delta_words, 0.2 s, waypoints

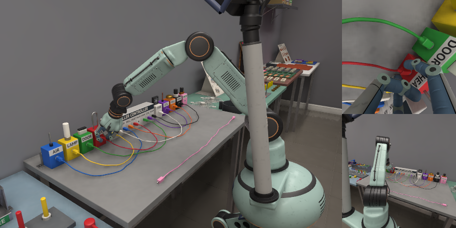R -287 491 1017, -39 88 27, -73 -47 50, 31, tips 0 28 102, 19 8 146, -20 8 145. Base. Camera 1354, 0 34 94, 100 -1 0

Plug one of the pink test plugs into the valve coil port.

R close 2t500500500i499501501m502500501
